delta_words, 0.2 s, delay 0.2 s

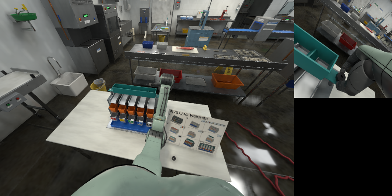R 119 564 606, 0 100 0, 19 0 98, 12, tips 18 34 149, 23 75 150, 9 54 84, -13 51 75. Base. Head -33 45. Camera 881, 0 71 71, 100 0 0

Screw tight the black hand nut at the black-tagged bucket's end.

R left 1 up 1 open 7t501495500i498504500m500500499r500500500 B500500500 E499500
